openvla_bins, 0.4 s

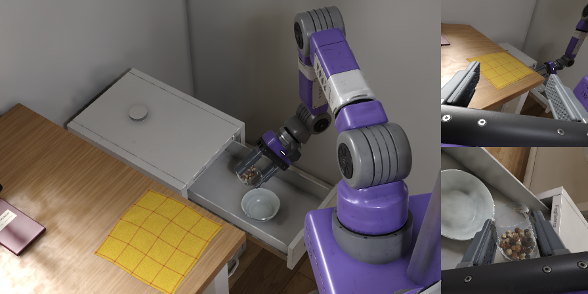R 72 74 1744, -71 67 19, -65 -54 -52, 53. L -61 296 1162, -18 -67 72, 98 -20 6, 94. Camera 1452, -4 -66 -75

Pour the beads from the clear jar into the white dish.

124 135 126 167 85 122 127 128 128 128 128 128 128 255
